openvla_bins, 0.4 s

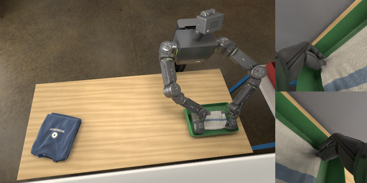R 495 318 1281, 0 51 86, 11 86 -50, 3, tips 13 28 104, 18 43 106, 3 44 107, -11 38 102, -23 40 92. L 729 296 1294, -1 50 86, -10 -86 50, 0, tips 14 -30 104, 18 -42 105, 3 -38 105, -11 -38 102, -23 -40 92. Base. Camera 1320, 1 -44 -90

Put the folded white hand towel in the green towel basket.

128 127 127 128 128 128 131 124 83 144 130 166 137 126 157 133 127 150 128 127 149 129 128 127 126 128 128 128 139 124 171 143 130 90 138 127 97 133 128 108 128 127 106 129 128 128 128
